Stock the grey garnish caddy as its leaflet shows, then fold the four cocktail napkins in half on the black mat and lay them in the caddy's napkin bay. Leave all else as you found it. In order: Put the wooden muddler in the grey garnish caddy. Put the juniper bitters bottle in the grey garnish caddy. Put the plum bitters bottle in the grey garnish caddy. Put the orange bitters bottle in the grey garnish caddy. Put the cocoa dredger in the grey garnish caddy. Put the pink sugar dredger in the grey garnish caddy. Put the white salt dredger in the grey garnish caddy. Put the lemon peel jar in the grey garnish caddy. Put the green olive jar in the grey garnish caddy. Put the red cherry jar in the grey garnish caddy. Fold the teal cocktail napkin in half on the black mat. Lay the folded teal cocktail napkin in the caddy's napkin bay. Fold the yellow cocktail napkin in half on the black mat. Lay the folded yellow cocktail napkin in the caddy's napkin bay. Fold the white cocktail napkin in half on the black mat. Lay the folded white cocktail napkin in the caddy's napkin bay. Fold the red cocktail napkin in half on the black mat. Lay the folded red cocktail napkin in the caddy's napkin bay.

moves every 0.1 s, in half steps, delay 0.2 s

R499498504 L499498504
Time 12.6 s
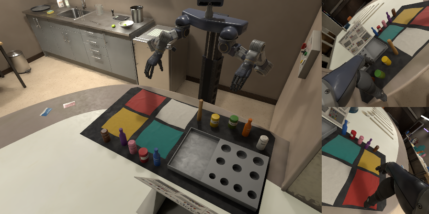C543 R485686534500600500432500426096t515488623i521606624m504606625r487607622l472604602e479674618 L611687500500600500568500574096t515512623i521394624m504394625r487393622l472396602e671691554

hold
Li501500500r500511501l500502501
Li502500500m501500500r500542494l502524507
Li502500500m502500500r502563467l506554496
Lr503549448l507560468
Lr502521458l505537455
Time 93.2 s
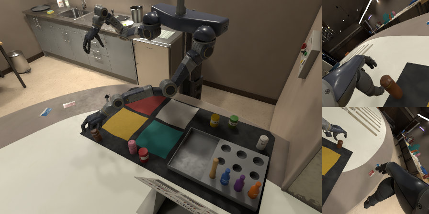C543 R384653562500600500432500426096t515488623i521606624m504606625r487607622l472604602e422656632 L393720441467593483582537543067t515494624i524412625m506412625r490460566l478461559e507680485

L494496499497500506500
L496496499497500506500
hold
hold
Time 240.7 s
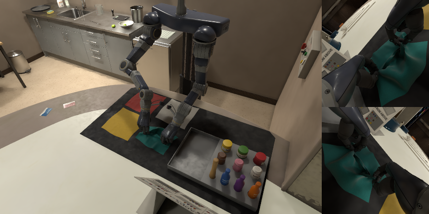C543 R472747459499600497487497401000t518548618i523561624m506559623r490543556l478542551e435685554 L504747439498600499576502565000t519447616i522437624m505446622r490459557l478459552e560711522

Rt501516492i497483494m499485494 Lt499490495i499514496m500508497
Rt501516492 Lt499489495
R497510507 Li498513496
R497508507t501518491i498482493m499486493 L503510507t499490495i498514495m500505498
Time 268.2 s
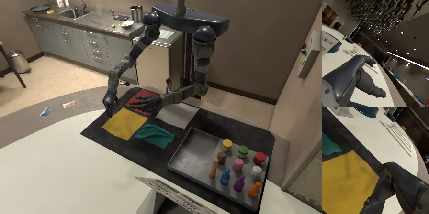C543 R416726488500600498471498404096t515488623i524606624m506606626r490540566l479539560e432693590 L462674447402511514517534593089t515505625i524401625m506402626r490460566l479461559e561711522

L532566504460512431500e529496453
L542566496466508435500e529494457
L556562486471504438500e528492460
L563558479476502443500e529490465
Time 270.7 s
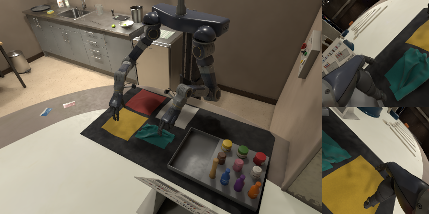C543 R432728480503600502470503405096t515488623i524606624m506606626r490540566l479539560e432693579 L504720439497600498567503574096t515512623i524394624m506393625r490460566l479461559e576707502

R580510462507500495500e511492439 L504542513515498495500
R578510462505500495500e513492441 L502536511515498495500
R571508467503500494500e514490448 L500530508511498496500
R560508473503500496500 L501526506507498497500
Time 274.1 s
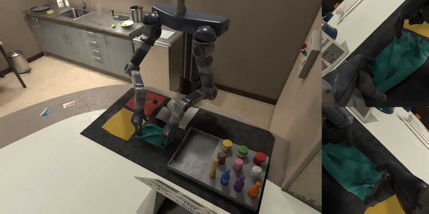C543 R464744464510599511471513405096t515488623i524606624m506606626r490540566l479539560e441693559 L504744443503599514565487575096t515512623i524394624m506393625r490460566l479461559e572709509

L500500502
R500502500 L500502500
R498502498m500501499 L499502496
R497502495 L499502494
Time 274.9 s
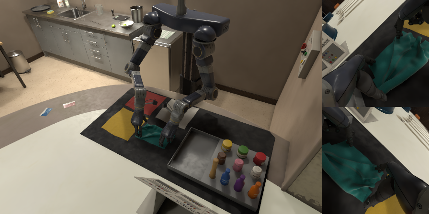C543 R463744463510599510471513405096t515488623i524606624m507604625r490540566l479539560e441692558 L504744442503599514565487575096t515512623i524394624m507396626r490460566l479461559e573708507

R491504482m499506500 L496502479
R489504482m500507500 L494502478m499495499
R489504482m500508499 L494502478
R490504480m499510499 L494504478m499496500
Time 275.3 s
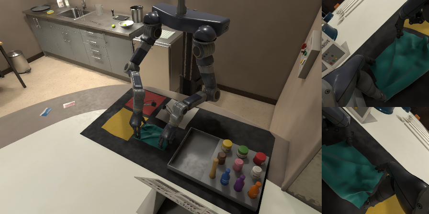C543 R462744460510599510471513405096t515487623i524606624m506602625r490540566l479539560e441690555 L503744438503599514565487575096t515512623i524394624m507396625r490460566l479461559e575707501

R488504479 L494504477
R488504479m499510499 L494502477
R490504480 L494504477m499494499
R490504480 L494504477
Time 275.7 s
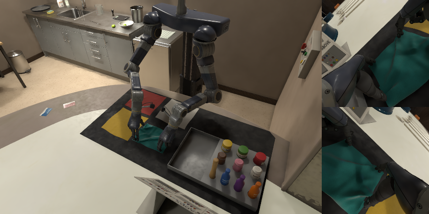C543 R460744455510599510471512405096t515487623i524606624m506605625r490540566l479539560e441688551 L501744433503599514566488575096t515512623i524394624m507396625r490460566l479461559e576705494

R489502482m500508498 L494502478
R489504482 L493502480m498494500
R491504484 L495502483
R494502489 L497504485
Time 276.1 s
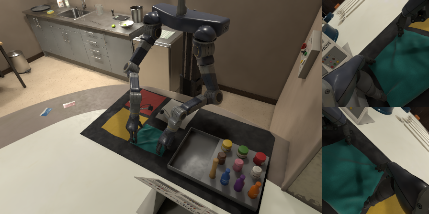C543 R457744451510599510471513405096t515488623i524606624m506608625r490540566l479539560e442686547 L500744428503599514565487575096t515512623i524394624m507394625r490460566l479461559e575703489

R494502489m499505500 L496504487
R494502489 L498504487
R495504493m499503500 L500504492
R496504497m499503500 L499504494
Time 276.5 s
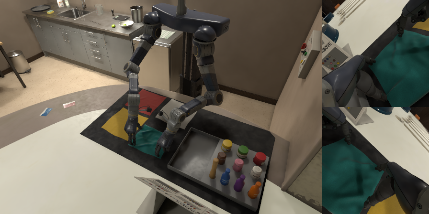C543 R456744447510599510471513405096t515488623i524606624m506609625r490540566l479539560e443683544 L498744425503599514565488575096t515512623i524394624m506394626r490460566l479461559e575701484

R498504500m500503500
R498504500
Rm500504499
hold
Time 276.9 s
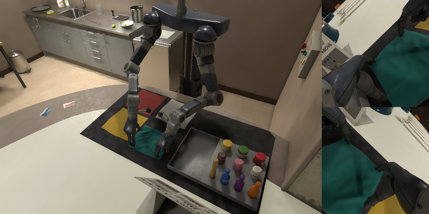C543 R455744446510599510471512405096t515488623i524606624m506607626r490540566l479539560e443683543 L498744423503599514565488575096t515512623i524394624m506394626r490460566l479461559e574701484

Lm499494499
hold
hold
Rm499505499
hold
hold
hold
Lm500496499
hold
hold
hold
hold
hold
Rm500505500
hold
hold
Lm499497500
hold
hold
hold
Rm499505499
hold
Lm499497500
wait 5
R500496502t500505501i500495501m500497500 L502496502t500491501i500508501m500504500
R500490502t500510501m500490500 L502488502m500510500
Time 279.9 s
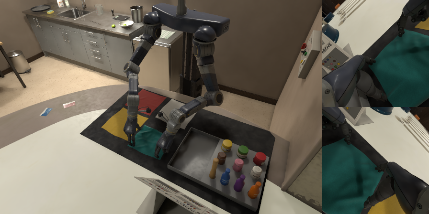C543 R455744446510599510471512405096t515488623i524606624m506606625r490540566l479539560e443683543 L498744423503599514565488575096t515512623i524394624m506393625r490460566l479461559e575701484

R498484502498504500500t500508501i500496500 L498484502498496502500t500493501i500507500m500511500
R500482502494510501500t500505500i500500499m500495500 L495484503495490505500t500493501i500503500m500501500
R501490504487516502500i500502498m500498500 L497490507492484509500t500499500m500502500
R501498504483518503500i500504498 L495498507490482512500
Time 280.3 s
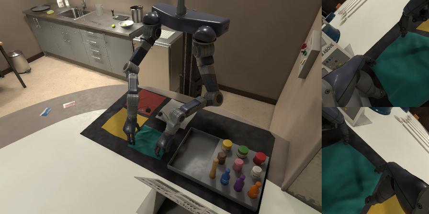C543 R455742445510599508467511406084t515497624i523596627m506597625r490540566l479539560e443683544 L497742423501599513563490577084t515502624i524404625m506402625r490460566l479461559e574701485

R500506502483518503500i500504498 L493504507490482512500t500502500
R498510500487516502500i501504498 L493508505492484511500
R500514500494508501500t500502501i501508498m500499500 L495514503
R500514500t500507501i500506499m500496500r500500498l500500498 L498516502498498502500
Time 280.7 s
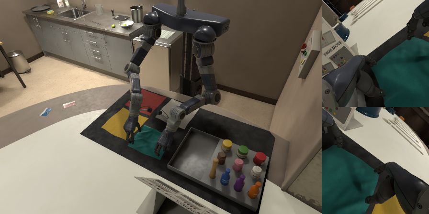C543 R455743445509600496456501410083t515498624i523595627m506596625r490540566l479539560e443687547 L496742423492599506554499584083t515502624i524404625m506404625r490460566l479461559e573705492

R500512500t500499500i500503498m501500500r500500501l501500500 L500512502
R502508502m500501500r500500501l500500501 L502508502
Ri500497499r500500501l500500501
Ri500497500 L501500504
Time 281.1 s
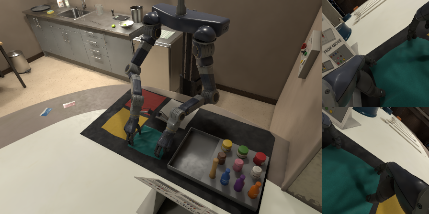C543 R455746444508600495454499411083t515499625i523599625m507595625r490540566l479539559e445688548 L495746423490599504552501586083t515502624i524404625m506404625r490460566l479461559e572706496

hold
hold
hold
R500502502 L500502502
R499504504
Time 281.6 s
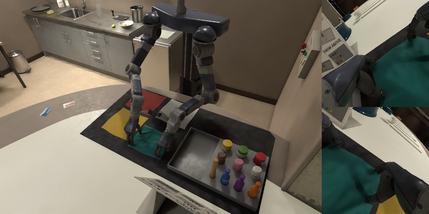C543 R455746444508599495454499411083t515498624i523596625m506596625r490540566l479539560e445688548 L495746423490599504552501586083t515502624i524404625m506404625r490460566l479461559e572706496

R499506504 L501504504
R499508504 L501506504
hold
L500506502
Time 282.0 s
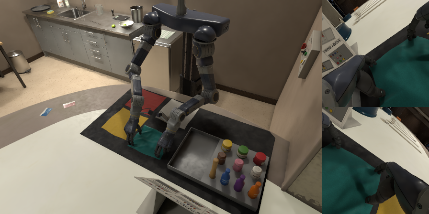C543 R455746444508599494454498411083t515498624i523596625m506595625r490540566l479539560e445688548 L496746423490599504552502586083t515502624i524404625m506404625r490460566l479461559e572706496

R500508502m500501501
hold
R501508504
Lt501501500m500501501
hold
Rm500502501
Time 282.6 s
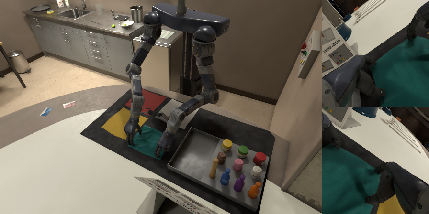C543 R455746444508599494454498411083t515497624i523596625m506595625r490540566l479539560e445688548 L495746423490599504552502586083t515502624i524404625m506404625r490460566l479461559e572706496

Rt500505500i500496500m500496500 Lt500496500i500505500m500505500
Ri500495500m500495500 Lt500495500
Rt500506500i500495500 L499508504i500505500
R501510504t500507500i500495500m500495500 Lt500494500i500506500m500505500
Ri500495500m500494501 Lt500493500
Rt500507501i500495500 Lt500492500i500505500m500505500
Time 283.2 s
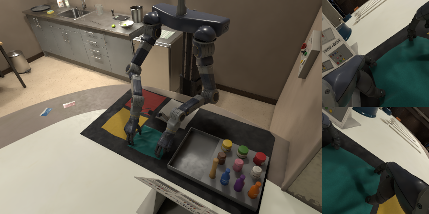C543 R455747444508599494454498411078t515500624i523591625m507594625r490540566l479539560e445688548 L495746423490599504552502586080t515502624i524410625m506406625r490460566l479461559e572706496

R501508504t500508501i500495500m500499501 Lt500492500i500505500m500506500
Ri500495500 Lt500498501i500505500
Rt500506500i500495500 Li500505500m500506501
Rt500505500i500495500m500499500 Li500505500
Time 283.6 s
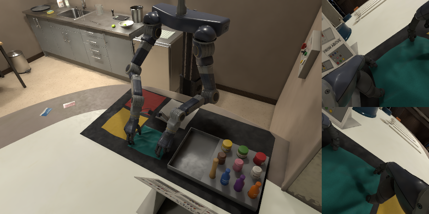C543 R455746444508599494454498411072t515502624i523585625m507595625r490540566l479539560e445688548 L495746423490599504552502586072t515499624i524416625m506407625r490460566l479461559e572706496

Rt500505500i500495500 Li500505500m500505500
Rt500506500i500495500 Lt501500500i500505500m500505500
R501510504i500495500 Li500505500
Ri500495500 Li500505500m500505500
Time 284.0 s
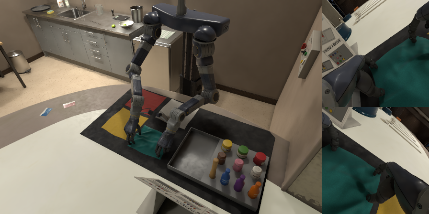C543 R455746444508599494454498411067t515504624i523578625m507595625r490540566l479539560e445688548 L495746423490599504552502586068t515499624i524423625m507410625r490460566l479461559e572706495

Rt500501500i500495500 Li500505500
Ri500495500m500499501 L501508504i500505500
Ri500495500 Li500505500m500505500
Ri500495500 Li500505500
